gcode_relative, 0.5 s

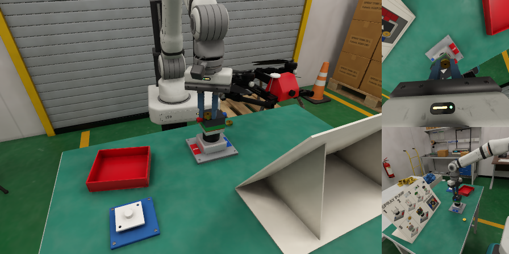R 559 50 142, 1 0 -100, -40 -92 0, 22. Camera 1066 -76 445, -82 13 -55, 17 99 -3

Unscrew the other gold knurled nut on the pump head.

G91 G1 X0.3 Y-0.3 Z-0.5 A0.0 B0.1 C-14.0 S37.4
